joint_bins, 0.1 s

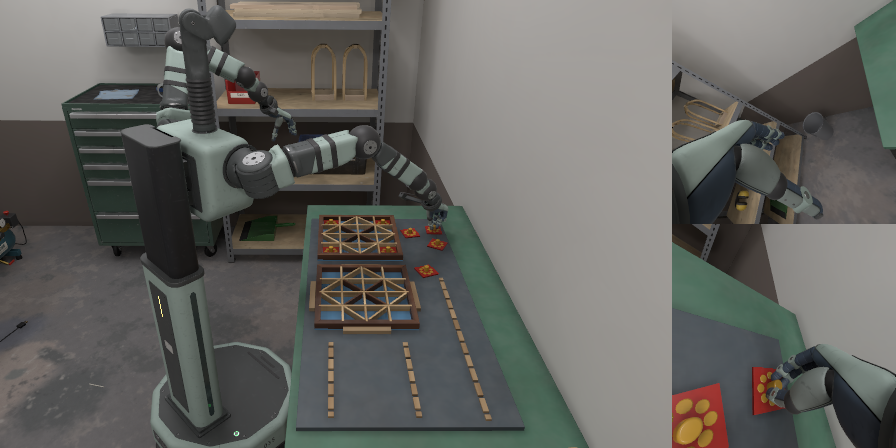R joints 107 23 -6 61 -15 -9 -18, 655 -389 32, 2 1 -100, 100 1 2, 7, tips 13 29 104, 20 49 106, 5 49 106, -8 34 53. L joints 161 24 27 124 35 -4 -6, 483 184 253, 0 0 -100, -100 0 0, 81, tips 13 10 103, 18 -89 104, 3 -89 105, -11 -90 102. Torso joints 709. Base. Camera -611 -1163 834, 62 61 -48, 70 -71 1

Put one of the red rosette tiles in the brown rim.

131 128 127 130 128 127 128 0 128 128 128 128 128 128 128 128 128 128 128 128 128 128 128 128 128 128 128 255 128 128 128 128 128 128 128 128 128 128 128 128 128 128 128 128
